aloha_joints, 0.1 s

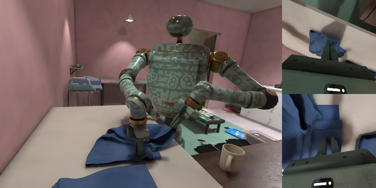R joints 72 0 -77 43 99 -97 119, 557 -25 863, -6 7 -100, 74 67 0, 15. L joints 52 45 -69 124 83 -78 49, 383 75 934, 15 -49 -86, 72 65 -25, 3. Torso joints 369. Base. Camera 1052 168 1227, -90 -37 -22, -39 92 7
[0.916, 0.782, -1.197, 2.166, 1.441, -1.364, 0.863, 0.03, 1.249, -0.007, -1.349, 0.746, 1.726, -1.685, 2.072, 0.13, 0.369, 0.000, 0.000, 0.000]

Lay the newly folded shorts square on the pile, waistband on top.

[0.916, 0.782, -1.198, 2.166, 1.442, -1.365, 0.863, 0.06, 1.248, -0.012, -1.349, 0.736, 1.722, -1.681, 2.065, 0.13, 0.369, 0.000, 0.000, 0.000]
